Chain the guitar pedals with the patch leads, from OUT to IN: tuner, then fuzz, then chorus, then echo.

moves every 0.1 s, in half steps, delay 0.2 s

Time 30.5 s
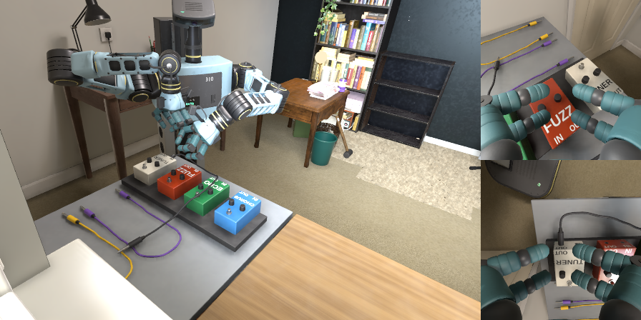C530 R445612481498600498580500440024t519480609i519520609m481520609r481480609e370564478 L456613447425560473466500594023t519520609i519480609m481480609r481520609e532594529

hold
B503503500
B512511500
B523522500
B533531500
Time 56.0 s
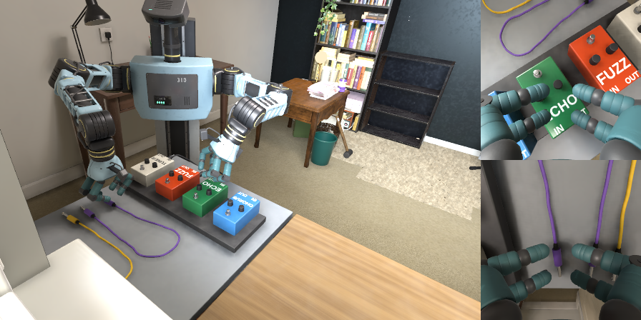C530 R412638421500600500441500419022t519481609i519519609m481519609r481481609e368573483 L477622430449584480464500593023t519520609i519480609m481480609r481520609e532589511

hold
R503514506500496500500t500498500i500503500m500503500r500497500
R505530507500492500500
R508548509500486500500t500498500i500502500r500498500
R507554507500484500500
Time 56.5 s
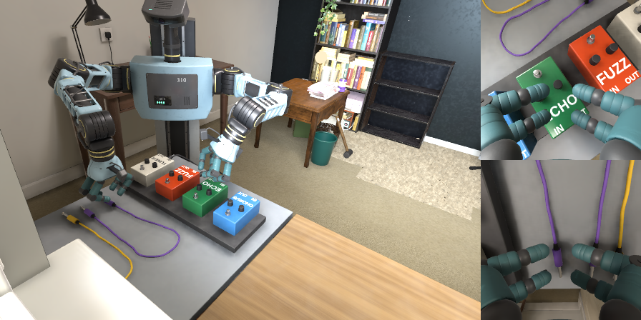C530 R413639421500600500441500419025t519480609i519521609m481521609r481479609e368573483 L477622430449584480464500593023t519520609i519480609m481480609r481520609e532589511

R505554505500484500500
R503548504500488500500t500505500i500495500m500495500r500505500
R501532504500492500500
Rt500505500i500495500m500495500r500505500
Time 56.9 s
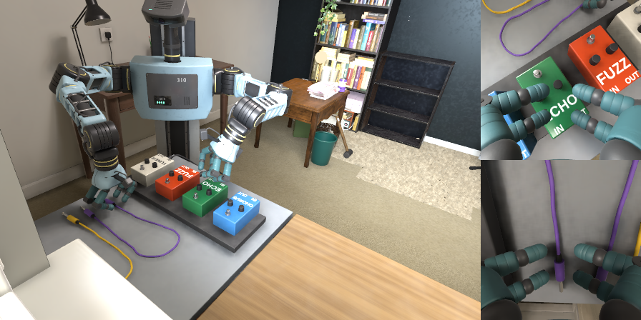C530 R414647422500600500448500415027t519478609i519522609m481522609r481478609e368577482 L477622430449584480464500593023t519520609i519480609m481480609r481520609e532589511

Rt500505500i500495500m500495500r500505500
R499506504t500505500i500495500m500495500r500505500
Rt500505501i500496501m500496501r500504501
Rt500504501i500496501m500496501r500504501
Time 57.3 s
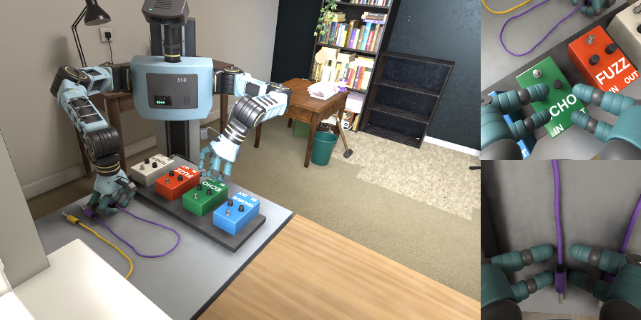C530 R414650422500600500450500413013t519486609i519515608m481515608r481485608e368578482 L477622430449584480464500593023t519520609i519480609m481480609r481520609e532589511

R498506502t500504501i500496501m500501501r500499501
R498508502t500505500i500495500
Rt500505500i500495500
R498506502t500505500i500495500
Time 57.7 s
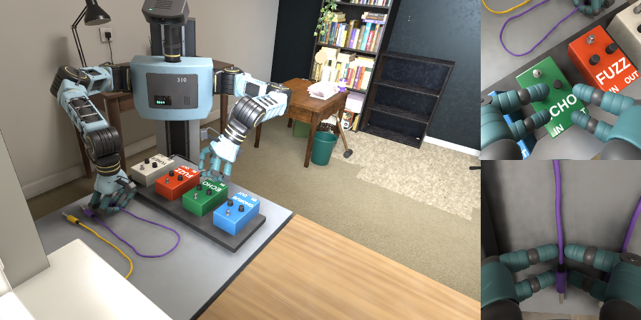C530 R414649422500600500450500413003t519491609i519510609m481514609r481487609e368578482 L477622430449584480464500593023t519520609i519480609m481480609r481520609e532589511

R498500502t500503498i500495497m500495498r500505498
R498492502t500508492i500487489m500486490r500514490
R498478502t500513488i500480481m500480483r500520483
R498464502t500514487i500479479m500480481r500520481
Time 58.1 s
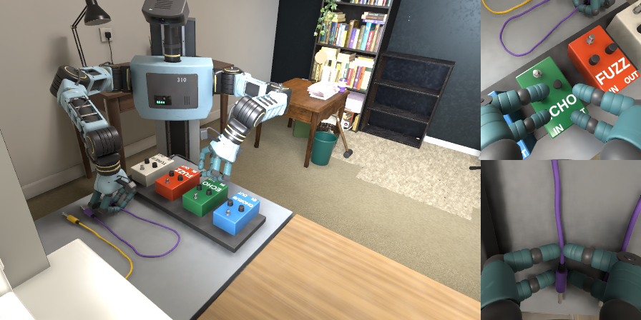C530 R414649422500600500450500413001t519493609i519510609m481513609r481487609e368578482 L477622430449584480464500593023t519520609i519480609m481480609r481520609e532589511

R499448504i500480481m500480482r500519483e507478503
R499444504e507476505
R498456502
hold
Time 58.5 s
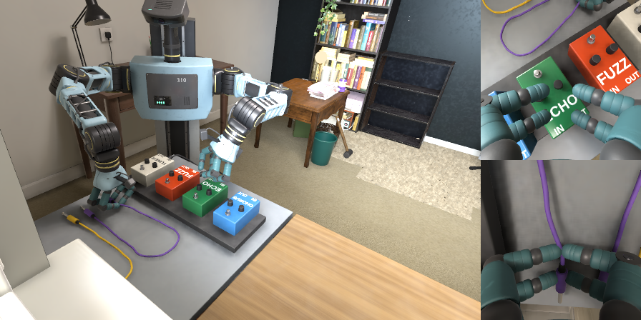C530 R414644422500600500450500413000t519493608i519508608m481512608r481489608e368575483 L477622430449584480464500593023t519520609i519480609m481480609r481520609e532589511

hold
hold
hold
hold
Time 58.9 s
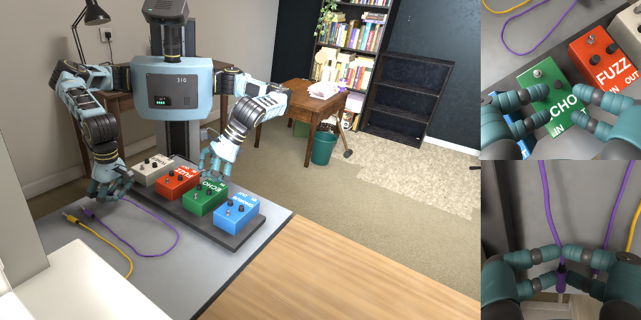C530 R414640422500600500450500413000t519494608i519508608m481512608r481489608e368573483 L477622430449584480464500593023t519520609i519480609m481480609r481520609e532589511

R504468509496492499500
R511438516491484496500
R523404528476474492500
R536386540463464486500e440426539
R543380549450458485500e430420549
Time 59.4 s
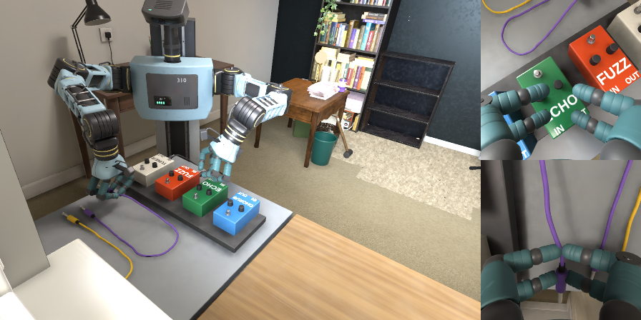C530 R415635423501600497454498411000t519494608i519508608m481512608r481489608e365569485 L477622429449584480464500593023t519520609i519480609m481480609r481520609e532589511

R549384556445454486500
R559394565443452486500
R570406573445448490500
R586420584456442494500
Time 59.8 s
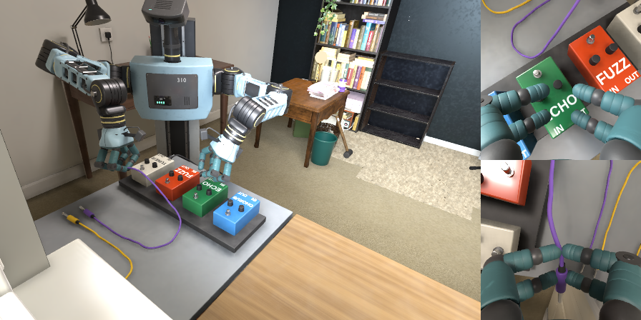C530 R422617429511596473473477406000t519494608i519508608m481512608r481489608e354557493 L477622430449584480464500593023t519520609i519480609m481480609r481520609e532589511

R599436596468436502500e508466523
R610456604477434508500e530472511
R615476607484432511500e549478501
R619498608492430514500e563488491
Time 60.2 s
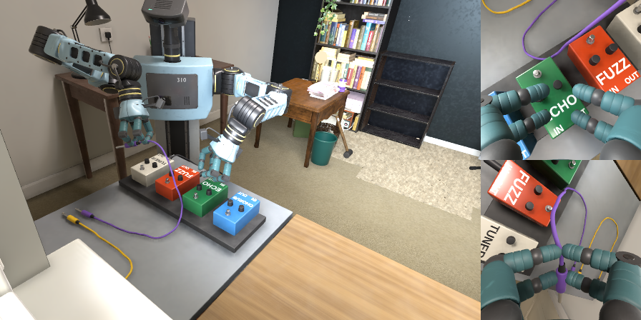C530 R436604442525587457501455411000t519494608i519508608m481512608r481489608e353551498 L477622430449584480464500593023t519520609i519480609m481480609r481520609e532589511

R617516609497430519500
R614540603506432523500
R609562596509434529500
R597590584512438532500
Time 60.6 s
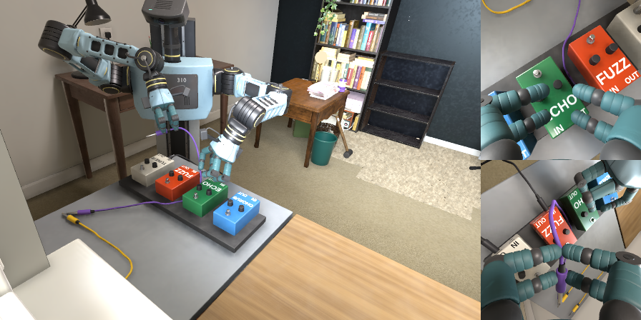C530 R454604458532587463537452420000t519494608i519508608m481512608r481489608e364549496 L477622430449584480464500593023t519520609i519480609m481480609r481520609e532589511

R584614572512440534500e615550471
R568632559507446529500e605556475
R553638545502454524500e588558480
R529628523501468514500e560556481
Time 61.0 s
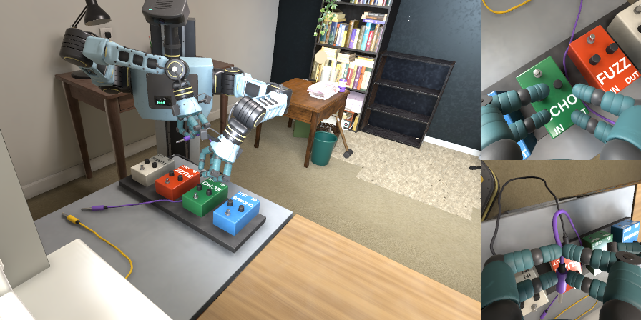C530 R469618471526594478569466436000t519494608i519508608m481512608r481489608e382556491 L477622430449584480464500593023t519520609i519480609m481480609r481520609e532589511

R509606504499480506500e531548482
R497570494
R493538493
hold
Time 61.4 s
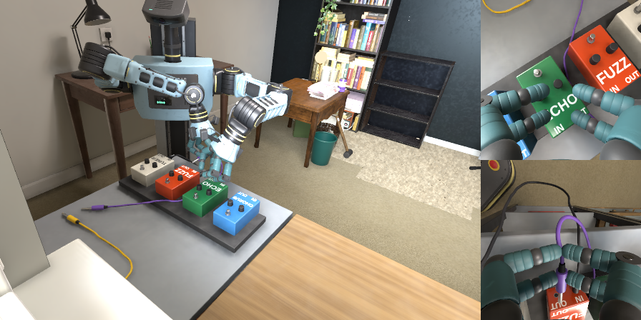C530 R474639475521596483582473449000t519494608i519508608m481512608r481489608e389563489 L478622430449584480464500593023t519520609i519480609m481480609r481520609e532589511

hold
hold
hold
R491498494500502500500 L496512501502502498500
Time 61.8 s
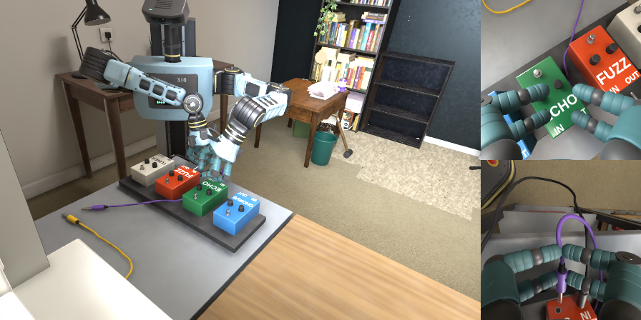C530 R474641474522596483582473450000t519494608i519508608m481512608r481489608e389564488 L478622430449584480464500593023t519520609i519480609m481480609r481520609e532589511

R485498484 L494524503
R482498481t500512489 L494534503
R482500479500502500500t500511490r500519482 L496538503
R482500477 L498538502
R479500473 L498536502
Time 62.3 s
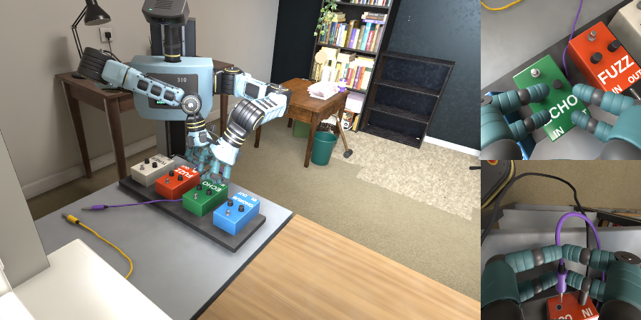C530 R472641472522596483582473449000t519495607i519507607m481512608r481489608e387564488 L477626430450584481465500594023t519520609i519480609m481480609r481520609e532591511

R476500470 L498524502
R474500466
R470504459 L500520500m500499501
R469504455 Lr500501502
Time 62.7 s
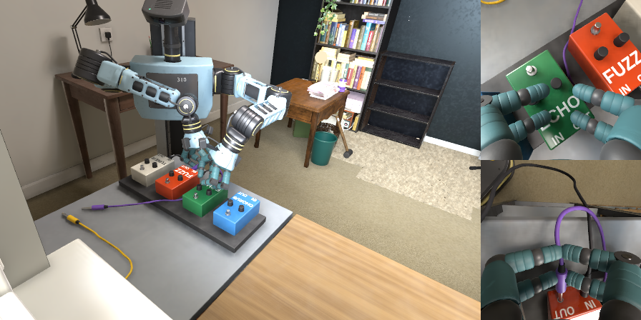C530 R469640468522596483581472449000t519495607i519507607m481512608r481489608e384565486 L477629430450584481465500594023t519520609i519480609m481481608r481519608e532592511

R473504462 Lm500499502
Lm500499503r500502503
Lr500502504
Lm500499504
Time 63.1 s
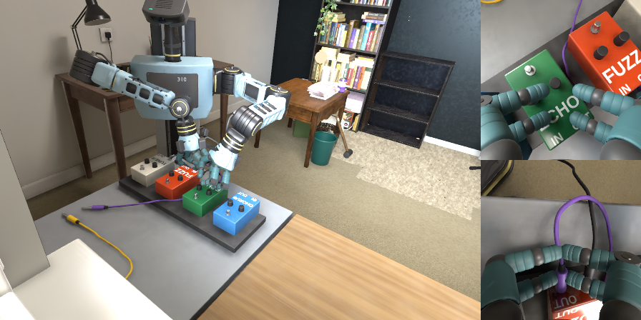C530 R466641464522596482582472449000t519495607i519507607m481512608r481489608e382567486 L477629430450585481465501594023t519520609i519480609m481481607r481518607e531592511

Lr500503504
R487502482 Lr500503504
hold
R492502491 L500518498m500498504r500504504
R498500498e503494504 L500516498
R500500502 L500510498r500504505e507500503
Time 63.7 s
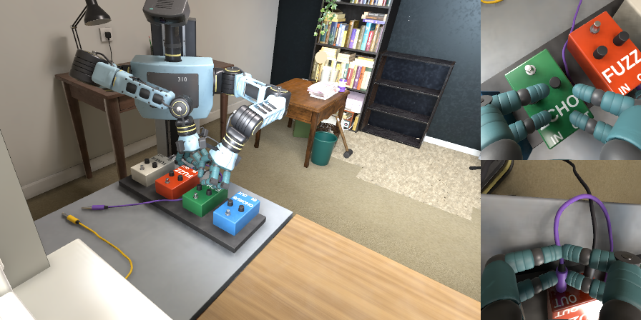C530 R466641464521596482582473449000t519495607i519507607m481512608r481489608e382567486 L477629430450585481465501594023t519520609i519480609m481481608r481518608e531592511

R503498504 L498504498r500504505e503496504
L498502500m500497504
R501498504 Lm500496504r500504504
R501498504500500498500
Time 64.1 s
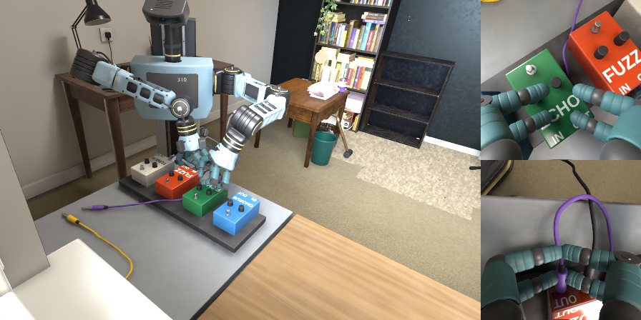C530 R467641464521596482581473449000t519495607i519507607m481512608r481489608e383566486 L477629430451585482465500594023t519520609i519480609m481482609r481519609e531591511

Lm500495503
hold
Lm500495502
Ri500482483r500519483 L496500501
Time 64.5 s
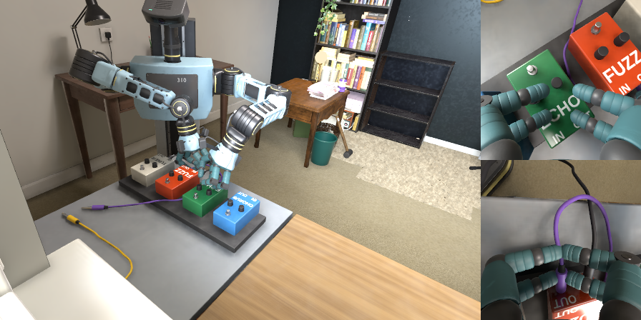C530 R467641464521596482581472448000t519495607i519507607m481512608r481489608e383565486 L477629430450585481465500594023t519520609i519480609m481481610r481520610e532591511

R498498502t500506494i500488489m500486488r500514488 L496478501
R498498500t500494500i500501498m500497497r500502497 L498448500r500503502
Rt500486502i500512501m500507501r500492501 L498414502m500500499r500501500
R496492503t500485503i500514502m500508501r500491501 L499398504m500502498r500498498
R493472507t500487502i500512502m500508501r500492501 L497420505m500503498r500498497
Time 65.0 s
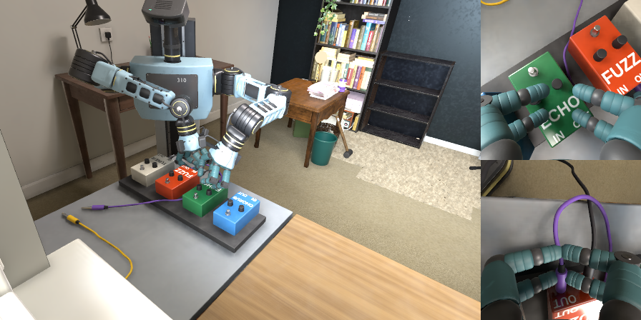C530 R467640464522596482581472448000t519492607i519508607m481512608r481488608e382565486 L477625429450585482465500594023t519520609i519480609m481477612r481522612e531588511

R488444514t500496501i500505501m500504501r500496501 L496452503r500498498
R484406515m500501500r500499500
R484376515t500502500e473452521
R488368512r500501500e480452524
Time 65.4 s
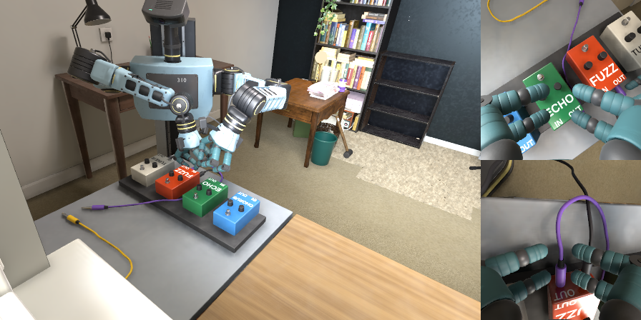C530 R466636465522596482581472449025t519479609i519520609m481520609r481480609e380562487 L477613430450585481465500594023t519520609i519480609m481480610r481520610e530584510

R491376508e490458522
R497412505
R498450502
hold
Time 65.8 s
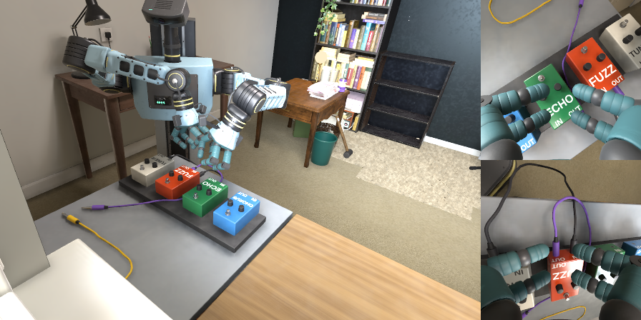C530 R464616467522596482581472449023t519480609i519520609m481520609r481480609e377555491 L477613430450584481465500594023t519520609i519480609m481480610r481520610e530584510

hold
hold
hold
hold
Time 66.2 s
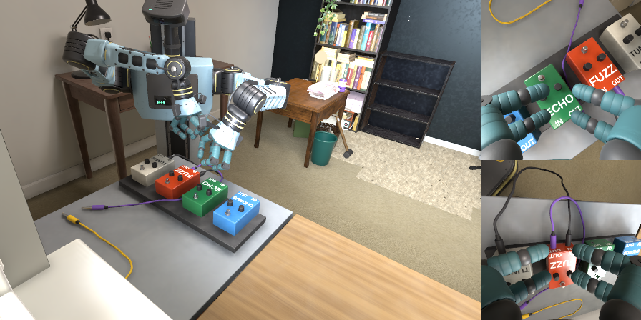C530 R464612467522596482581472449023t519480609i519520609m481520609r481480609e377555491 L477613430450584481465500594023t519520609i519480609m481480610r481520610e530584510

B500502494
B499506484
B499511472
B499516461
B499520450
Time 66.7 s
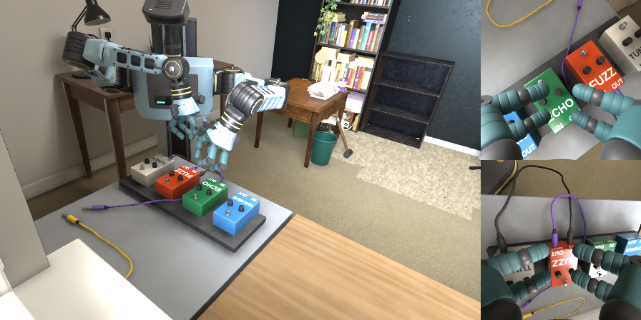C530 R462612466521596481579472445023t519480609i519520609m481520609r481480609e376555494 L473613428449585484469500595023t519520609i519480609m481480610r481520610e529584507

B499524441
B499526433
R499498503 B499529427
B499530422
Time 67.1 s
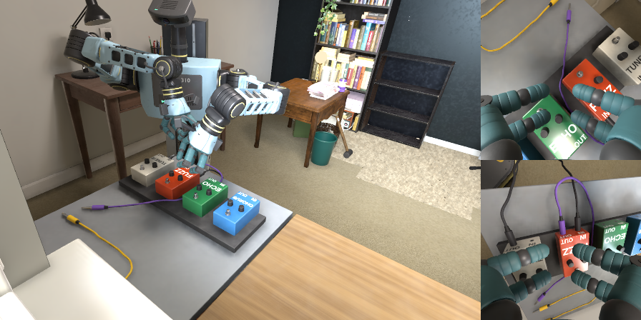C530 R453612463518596478569472433023t519480609i519520609m481520609r481480609e373555505 L458613425447584492485500599023t519520609i519480609m481480610r481520610e526584492

B499532420
B500532418
B500532419
B500531421
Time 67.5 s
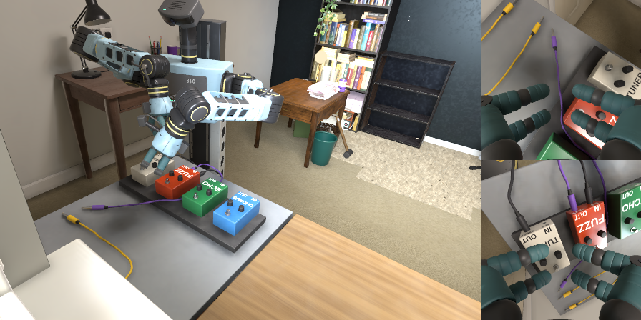C530 R438612463511596474549472417023t519480609i519520609m481520609r481480609e371555522 L433613424447584506511500599023t519520609i519480609m481480610r481520610e517584474

B499529426
B499527431
B499524439
B499521447
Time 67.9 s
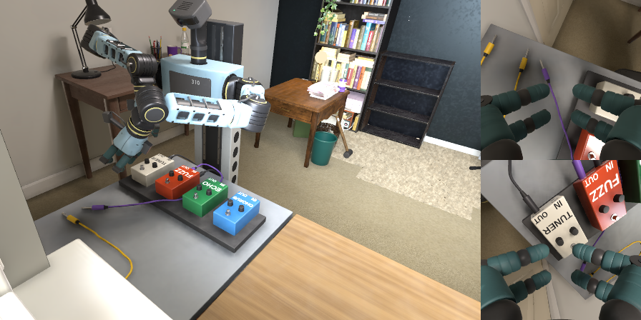C530 R427612464506596473533472410023t519480609i519520609m481520609r481480609e373555537 L415613427449584516529500596023t519520609i519480609m481480610r481520610e506584459

B499517458
B499512468
B499508480
hold
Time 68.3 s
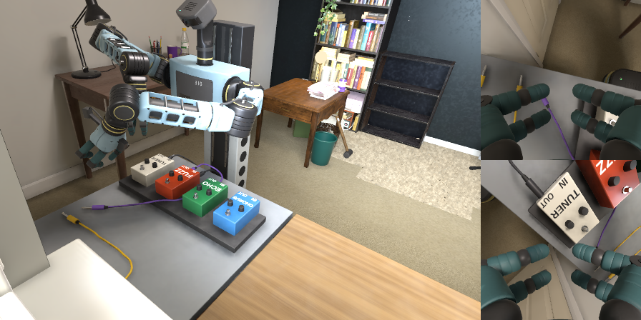C530 R420612467503596472521472406023t519480609i519520609m481520609r481480609e376555546 L403613431451584523542500591023t519520609i519480609m481480610r481520610e497584451

hold
hold
hold
E502500
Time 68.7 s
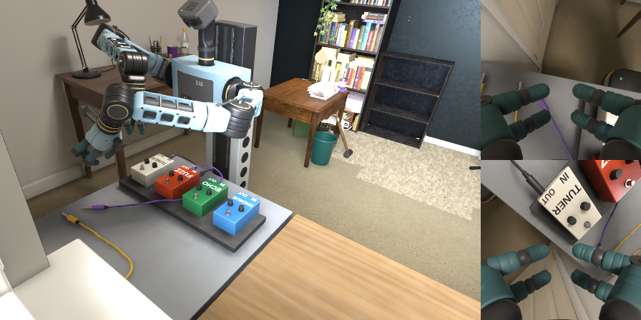C530 R420612467502596472519472406023t519480609i519520609m481520609r481480609e377555547 L402613432452584523543500590023t519520609i519480609m481480610r481520610e496584450

E517501
E544503
E578505
E610506
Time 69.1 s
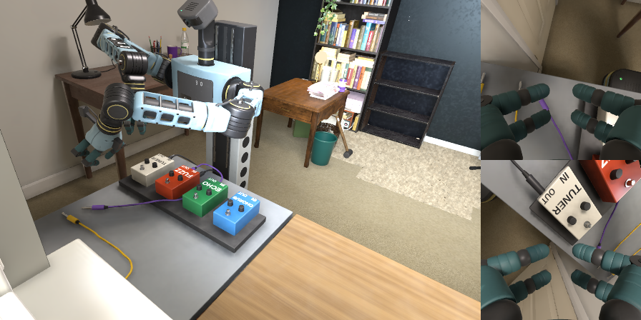C530 R420612467502596472519472406023t519480609i519520609m481520609r481480609e377555547 L402613432452584523543500590023t519520609i519480609m481480610r481520610e496584450

E632507
E641508
E636508
E616507
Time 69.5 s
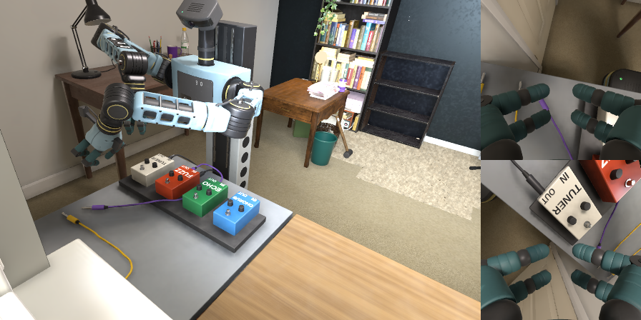C530 R420612467502596472519472406023t519480609i519520609m481520609r481480609e377555547 L402613432452584523543500590023t519520609i519480609m481480610r481520610e496584450

E584505
hold
hold
hold
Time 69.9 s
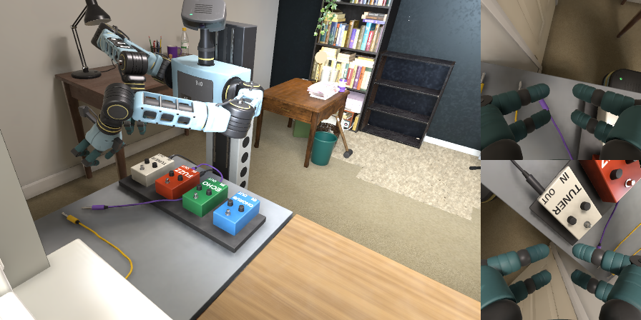C530 R420612467502596472519472406023t519480609i519520609m481520609r481480609e377555547 L402613432452584523543500590023t519520609i519480609m481480610r481520610e496584450

hold
hold
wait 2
R516502506492486504500 L502504498506484492500t500499499i500501499m500502499r500498499
R532504512486472510500 L506508492512466486500t500496498i500505497m500506497r500494497
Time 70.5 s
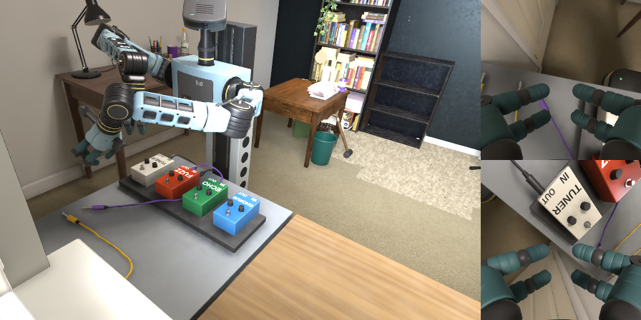C530 R420612467502596472519472406023t519480609i519520609m481520609r481480609e377555547 L402613432452584523543500590023t519520609i519480609m481480610r481520610e496584450

R546506517476456518500 L508512488516446478500t500498499i500503499m500503498r500497498
R554508519472446524500 L508514486518434476500t500496498i500506497m500506497r500494497
R554508519468440528500e502484512 L508514486518426476500t500501501i500499501m500498501r500502501
R554508519468438530500e506482512 L506514488518424476500i500498502
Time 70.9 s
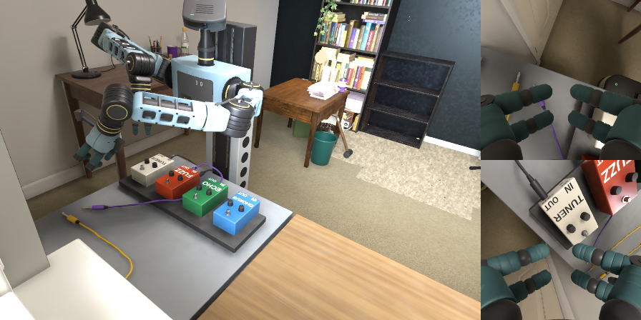C530 R425613468501593463539465415023t519480609i519520609m481520609r481481609e377553548 L403615430455587519521490597016t519517608i519484607m481485607r481516607e496583450

R550508517466438534500e510480512 L508514488516422478500m500497502r500503502
R550508517468440536500e514480508 L506512490516422480500
R548508517467442540500e518478506 L506510490516420482500
R548508517467444542500e524476502 L506512490516420484500
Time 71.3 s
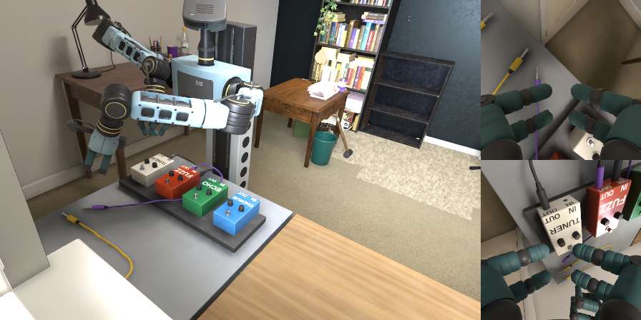C530 R433614470500585447570462439023t519480609i519520609m481520609r481481609e378550550 L404617428460591510478480596019t519518609i519483609m481482609r481518609e496581450

R550510519467444544500e532476498 L506510490516420488500
R552510519467446546500 L506512490516420488500
R554512519467450550500 L506512490518420490500
R554516519467452550500 L506512490518420490500
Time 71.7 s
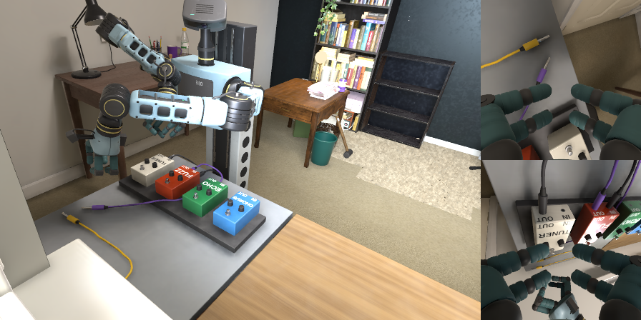C530 R441615472500574433591473470023t519480609i519520609m481520609r481481609e383546550 L405619426464593502439475575019t519518609i519483609m481482609r481518609e496580451

R548522517471460544500 L506510490520420492500
R540528513478468536500 L506510490518420492500
R526522508486480524500 L504512492518420494500
R514514506 L504512492518420494500
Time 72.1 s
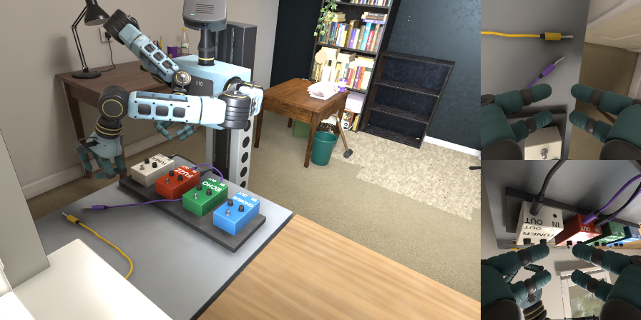C530 R449618474500562422600494495023t519480609i519520609m481520609r481481609e391544547 L406621424469595498413472540019t519518609i519483609m481482609r481518609e494579451

L504514492516418494500
L504512492516418496500
L504514494514418496500
L504514494514420496500e484492506
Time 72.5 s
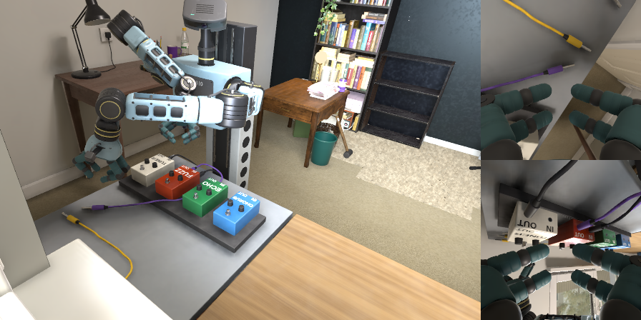C530 R450620475500560420600500500023t519480609i519520609m481520609r481481609e394544546 L407624422474596495404473496019t519518609i519483609m481482609r481518609e493578452

L504514494514420494500
L502514494514420494500
L502514496514418494500
L502516496514418494500
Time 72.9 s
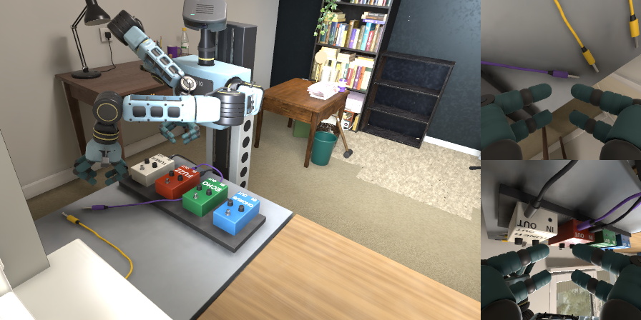C530 R450620475500560420600500500023t519480609i519520609m481520609r481481609e394544546 L407626420479597492414478454019t519518609i519483609m481482609r481518609e490577453

L502518498512418492500
L502520498510418492500
L500520500508418490500
L500522500506418490500
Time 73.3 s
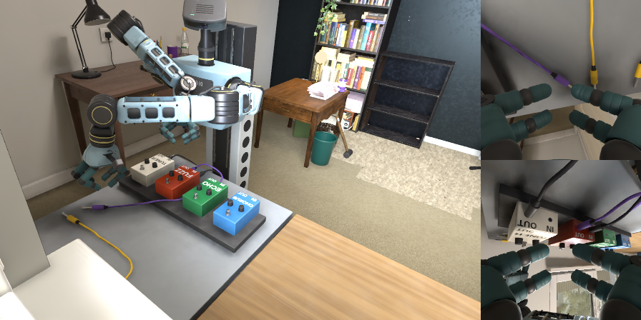C530 R450620475500560420600500500023t519480609i519520609m481520609r481481609e394544546 L408629419487599492442485420019t519518609i519483609m481482609r481518609e486578454

L500522502504418490500
L498526502502422490500
L500532502500434492500
L500536502498448494500
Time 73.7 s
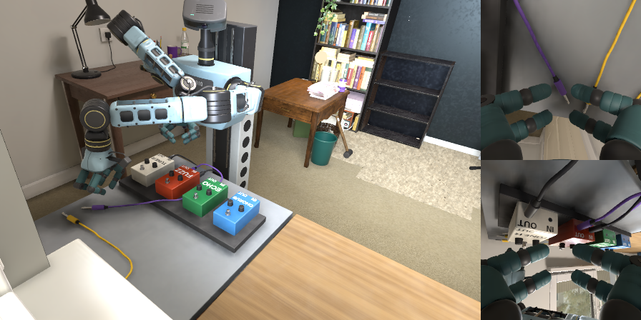C530 R450620475500560420600500500023t519480609i519520609m481520609r481481609e394544546 L408633419496600491481490402019t519518609i519483609m481482609r481518609e480579456

L500528502498468498500
hold
hold
hold
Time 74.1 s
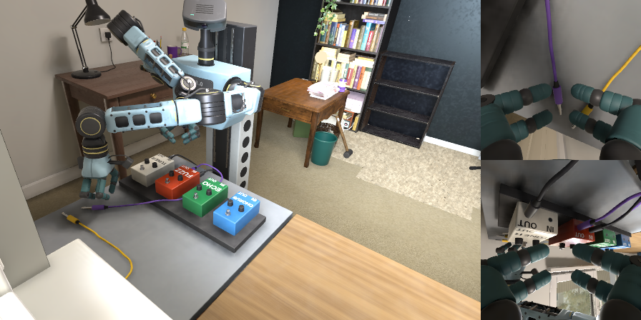C530 R450620475500560420600500500023t519480609i519520609m481520609r481481609e394544546 L408638419500600490503490401019t519518609i519483609m481482609r481518609e477581457

hold
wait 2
L500514506500496500500
L498530510500492500500
L496546510500490500500
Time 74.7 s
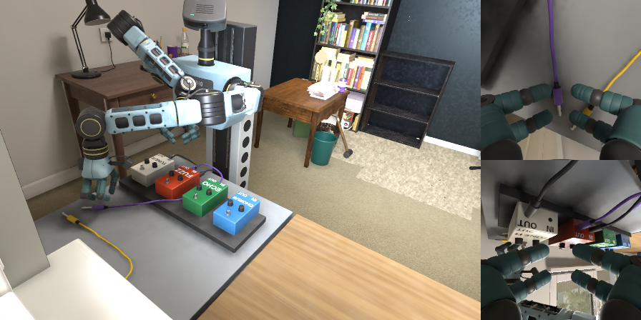C530 R450620475500560420600500500023t519480609i519520609m481520609r481481609e394544546 L408638419500600490504490401019t519518609i519483609m481482609r481518609e477581457

L496554510500488498500
L498554506500488500500
L500548504500490500500t500495500i500505500m500505500r500495500
L502530502
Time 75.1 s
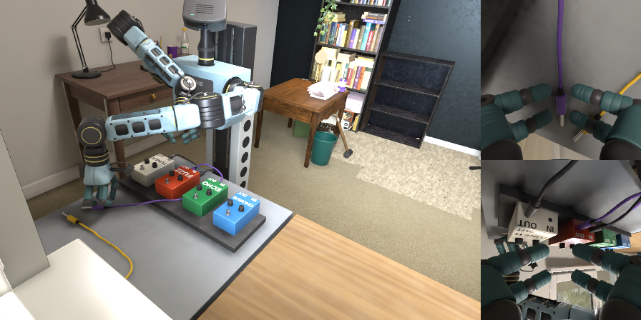C530 R450620475500560420600500500023t519480609i519520609m481520609r481481609e394544546 L407646420501600491510490401019t519518609i519483609m481482609r481518609e476584457

L502514502500496500500t500495500i500505500m500505500r500495500
L500506500t500495500i500504500m500504500r500495500
L500506498t500495500i500504501m500499501r500501500
L500508498t500495500i500504501r500501500
